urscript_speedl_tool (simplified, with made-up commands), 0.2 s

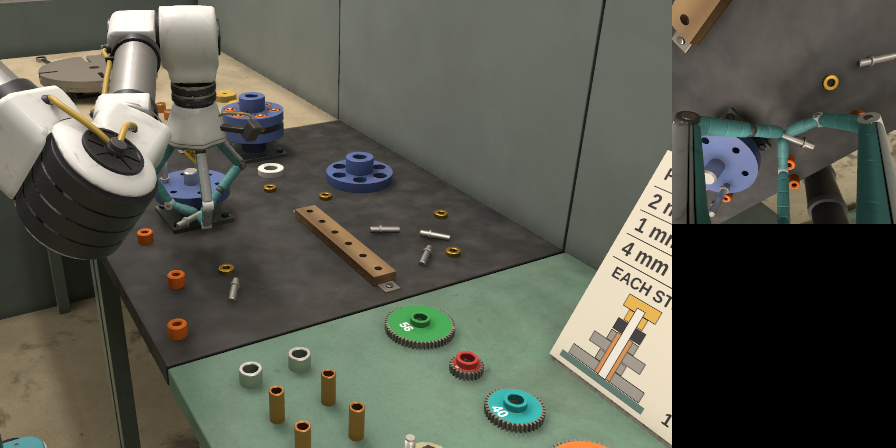R -195 499 991, -3 100 6, -66 2 -75, 5, tips 0 -7 165, 9 4 166, -9 4 166. Base. Camera 524, 0 44 90, 100 -1 0

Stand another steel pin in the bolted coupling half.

speedl(in_tool([-0.035, -0.004, -0.019, 0.03, -0.33, 1.41]), a=5)
rq_move(255)
set_thumb([0.000, 0.000, 0.000])
set_index([0.000, 0.000, 0.000])
set_middle([0.000, 0.000, 0.000])
set_base([0.000, 0.000, 0.00])
